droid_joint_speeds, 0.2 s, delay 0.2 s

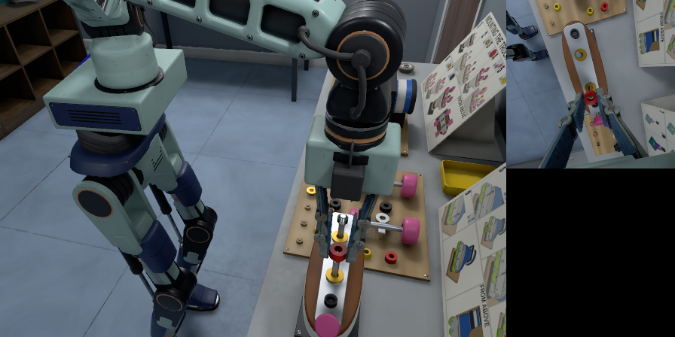R joints -108 -61 -116 75 -54 75 87, 494 -376 262, 0 0 -100, 100 -9 0, 23. Torso joints 439. Base. Camera 462 -741 684, -17 76 -63, 98 18 -4

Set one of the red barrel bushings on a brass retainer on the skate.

[-0.02, -0.10, -0.08, 0.06, -0.08, -0.14, 0.06, 1.00, 0.000, 0.000, 0.000, 0.00]
